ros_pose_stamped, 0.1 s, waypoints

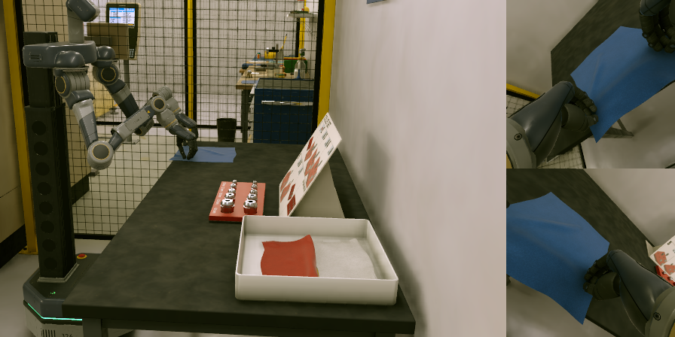R 499 -120 15, 1 0 -100, 100 5 1, 3, tips 15 38 124, 21 56 125, 4 56 125, -13 57 121, -27 59 110. L 474 80 22, 1 0 -100, -100 9 -1, 4, tips 15 -37 125, 21 -56 125, 4 -54 125, -12 -57 122, -27 -59 109. Base. Camera 816 -2194 554, -2 96 -27, 100 3 2
right_pose: {position: {x: 0.4988, y: -0.1201, z: 0.0154}, orientation: {x: 0.689, y: 0.725, z: 0.002, w: 0.004}}
right_gripper: {position: 0.0029}
right_thumb: {thumb_x: 0.0151, thumb_y: 0.0383, thumb_z: 0.1244}
right_index: {index_x: 0.0208, index_y: 0.0565, index_z: 0.1252}
right_middle: {middle_x: 0.0043, middle_y: 0.0558, middle_z: 0.1248}
right_ring: {ring_x: -0.0128, ring_y: 0.0571, ring_z: 0.1212}
right_little: {little_x: -0.0272, little_y: 0.0588, little_z: 0.1097}
left_pose: {position: {x: 0.4735, y: 0.0804, z: 0.0222}, orientation: {x: -0.676, y: 0.737, z: -0.004, w: 0.002}}
left_gripper: {position: 0.0037}
left_thumb: {thumb_x: 0.0146, thumb_y: -0.0367, thumb_z: 0.1250}
left_index: {index_x: 0.0207, index_y: -0.0564, index_z: 0.1251}
left_middle: {middle_x: 0.0042, middle_y: -0.0543, middle_z: 0.1248}
left_ring: {ring_x: -0.0123, ring_y: -0.0569, ring_z: 0.1218}
left_little: {little_x: -0.0274, little_y: -0.0586, little_z: 0.1092}
base: {forward: 0.0000, left: 0.0000, turn_left: 0.000}

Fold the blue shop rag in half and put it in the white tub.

right_pose: {position: {x: 0.4981, y: -0.1208, z: 0.0133}, orientation: {x: 0.689, y: 0.725, z: 0.000, w: 0.003}}
right_gripper: {position: 0.0058}
right_thumb: {thumb_x: 0.0141, thumb_y: 0.0353, thumb_z: 0.1244}
right_index: {index_x: 0.0208, index_y: 0.0557, index_z: 0.1248}
right_middle: {middle_x: 0.0035, middle_y: 0.0563, middle_z: 0.1252}
right_ring: {ring_x: -0.0128, ring_y: 0.0571, ring_z: 0.1211}
right_little: {little_x: -0.0273, little_y: 0.0589, little_z: 0.1097}
left_pose: {position: {x: 0.4864, y: 0.0796, z: 0.0133}, orientation: {x: -0.676, y: 0.737, z: -0.007, w: 0.006}}
left_gripper: {position: 0.0042}
left_thumb: {thumb_x: 0.0147, thumb_y: -0.0371, thumb_z: 0.1240}
left_index: {index_x: 0.0204, index_y: -0.0558, index_z: 0.1260}
left_middle: {middle_x: 0.0042, middle_y: -0.0563, middle_z: 0.1248}
left_ring: {ring_x: -0.0123, ring_y: -0.0572, ring_z: 0.1219}
left_little: {little_x: -0.0270, little_y: -0.0585, little_z: 0.1092}
base: {forward: 0.0000, left: -0.0001, turn_left: 0.000}
